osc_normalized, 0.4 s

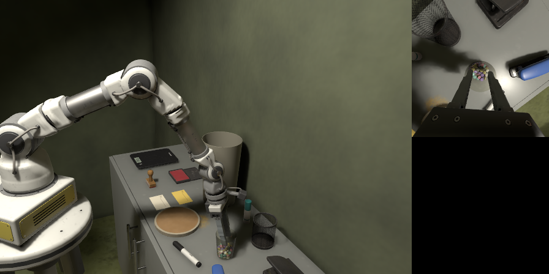R 247 -530 74, 0 -24 -97, -100 1 0, 36. Camera -599 -723 783, 88 28 -38, 32 -95 3

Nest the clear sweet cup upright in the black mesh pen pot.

[0.002, -0.001, 0.166, 0.000, 0.000, 0.000, -0.02]
